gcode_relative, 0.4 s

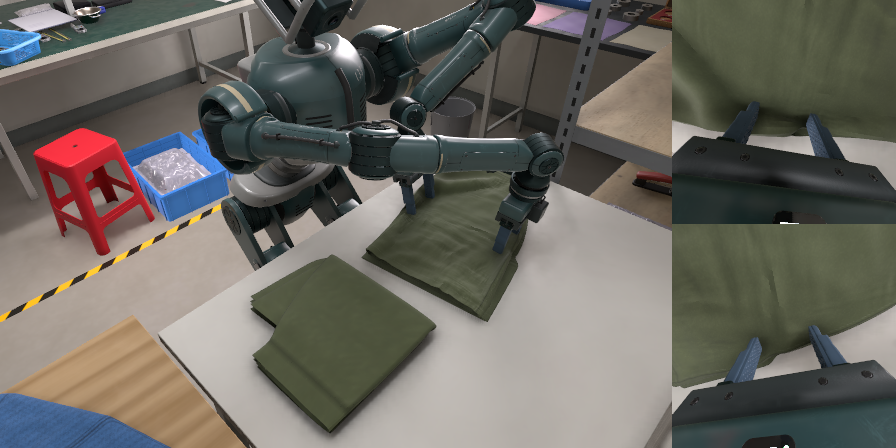R 501 108 829, -12 -1 -99, -12 99 0, 66. L 292 84 829, 22 3 -98, 11 -99 -1, 66. Base. Camera 850 -671 1525, -58 51 -63, 69 72 -4

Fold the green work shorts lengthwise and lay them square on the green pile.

T1 G91 G1 X0.1 Y-0.1 Z-8.0
T2 G91 G1 X-0.1 Y0.0 Z-8.6
